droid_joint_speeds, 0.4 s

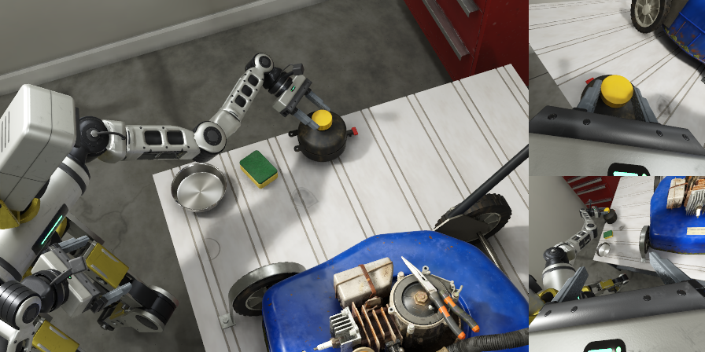R joints 97 40 -37 109 -60 89 21, 326 -70 550, 11 76 -64, 92 -32 -23, 110. L joints 50 35 96 55 4 -93 83, 403 687 122, 85 -5 -53, -6 -100 0, 53. Torso joints 259. Camera 966 -480 1823, -30 46 -83, 89 45 -7

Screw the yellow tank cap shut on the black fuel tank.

[0.00, 0.00, 0.00, 0.00, 0.00, 0.00, 0.00, 0.00, -0.06, 0.27, -0.03, -0.49, 0.02, -0.03, -0.13, 0.61, 0.000]
